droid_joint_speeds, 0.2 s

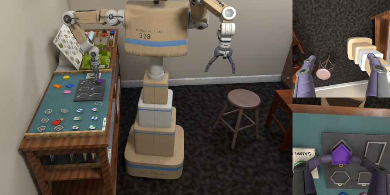R joints 27 94 -105 131 -14 -37 87, 51 -434 35, 0 -1 -100, 98 17 0, 37, tips 0 -27 130, 0 27 130. L joints 141 -14 131 110 49 38 -92, 358 387 345, 0 0 -100, 0 -100 0, 126, tips 0 75 146, 0 -74 147. Torso joints 596. Base. Camera 1671 144 1070, -81 -11 -58, -12 99 -1

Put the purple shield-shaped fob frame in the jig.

[0.01, -0.01, 0.01, -0.01, -0.02, 0.00, 0.01, 0.82, 0.000, 0.000, 0.000, 0.000, 0.000, 0.000, 0.00, 0.00, 0.00, 0.00, 0.00, 0.00, 0.00, 0.00, 0.000, 0.000, 0.000, 0.000, 0.000, 0.000, 0.000, 0.000, 0.000, 0.00]
